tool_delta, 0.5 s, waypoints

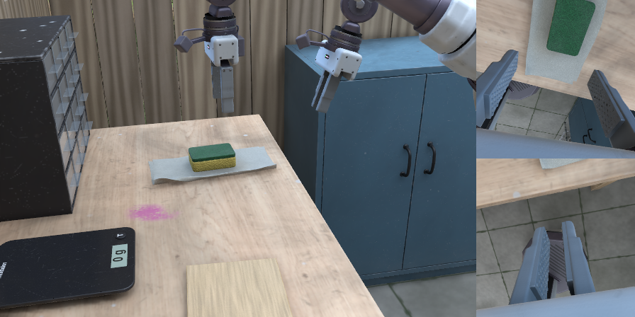R 156 376 1024, -33 94 -8, -23 0 97, 16. L -42 344 1015, -1 100 0, -23 -1 97, 83. Camera 495, -1 42 91, 100 3 0

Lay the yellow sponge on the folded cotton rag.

done
